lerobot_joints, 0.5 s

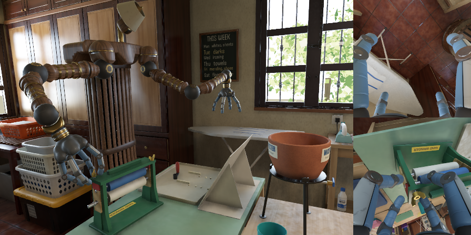R joints 93 89 -113 72 125 -56 -74, 542 -796 221, 37 28 -88, 70 54 47, 60, tips 0 -40 179, 40 0 179, 0 40 179, -40 0 179. L joints -14 66 75 100 -67 -108 13, 607 564 299, 0 0 -100, 4 -100 0, 195, tips 0 110 179, 110 0 179, 0 -110 179, -110 0 179. Torso joints 521. Base. Camera 1314 -1426 596, -50 85 -17, 86 51 -4
{"right_j1.pos": 93.4, "right_j2.pos": 89.1, "right_j3.pos": -113.1, "right_j4.pos": 72.3, "right_j5.pos": 125.5, "right_j6.pos": -55.9, "right_j7.pos": -73.7, "right_grip.pos": 31, "right_thumb_x.pos": 0.0, "right_thumb_y.pos": -39.9, "right_thumb_z.pos": 179.0, "right_index_x.pos": 39.9, "right_index_y.pos": -0.1, "right_index_z.pos": 179.0, "right_middle_x.pos": 0.1, "right_middle_y.pos": 39.8, "right_middle_z.pos": 178.8, "right_ring_x.pos": -40.4, "right_ring_y.pos": -0.2, "right_ring_z.pos": 178.8, "left_j1.pos": -13.5, "left_j2.pos": 65.5, "left_j3.pos": 75.0, "left_j4.pos": 99.5, "left_j5.pos": -66.9, "left_j6.pos": -107.7, "left_j7.pos": 13.3, "left_grip.pos": 100, "left_thumb_x.pos": 0.0, "left_thumb_y.pos": 109.7, "left_thumb_z.pos": 178.8, "left_index_x.pos": 109.8, "left_index_y.pos": 0.0, "left_index_z.pos": 178.8, "left_middle_x.pos": 0.0, "left_middle_y.pos": -109.8, "left_middle_z.pos": 178.8, "left_ring_x.pos": -109.8, "left_ring_y.pos": 0.0, "left_ring_z.pos": 178.8, "t1.pos": 521.1, "forward.pos": 0.0, "left.pos": 0.0, "turn_left.pos": 0.0}

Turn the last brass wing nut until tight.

{"right_j1.pos": 92.1, "right_j2.pos": 88.0, "right_j3.pos": -112.0, "right_j4.pos": 68.1, "right_j5.pos": 125.7, "right_j6.pos": -58.1, "right_j7.pos": -75.7, "right_grip.pos": 31, "right_thumb_x.pos": 0.0, "right_thumb_y.pos": -40.0, "right_thumb_z.pos": 179.0, "right_index_x.pos": 39.5, "right_index_y.pos": -0.2, "right_index_z.pos": 178.8, "right_middle_x.pos": 0.1, "right_middle_y.pos": 39.5, "right_middle_z.pos": 178.7, "right_ring_x.pos": -40.9, "right_ring_y.pos": 0.3, "right_ring_z.pos": 179.5, "left_j1.pos": -13.6, "left_j2.pos": 65.5, "left_j3.pos": 75.0, "left_j4.pos": 99.6, "left_j5.pos": -66.9, "left_j6.pos": -107.7, "left_j7.pos": 13.3, "left_grip.pos": 100, "left_thumb_x.pos": 0.0, "left_thumb_y.pos": 109.7, "left_thumb_z.pos": 178.8, "left_index_x.pos": 109.8, "left_index_y.pos": 0.0, "left_index_z.pos": 178.8, "left_middle_x.pos": 0.0, "left_middle_y.pos": -109.8, "left_middle_z.pos": 178.8, "left_ring_x.pos": -109.8, "left_ring_y.pos": 0.0, "left_ring_z.pos": 178.8, "t1.pos": 521.1, "forward.pos": 0.2, "left.pos": 0.1, "turn_left.pos": 0.0}
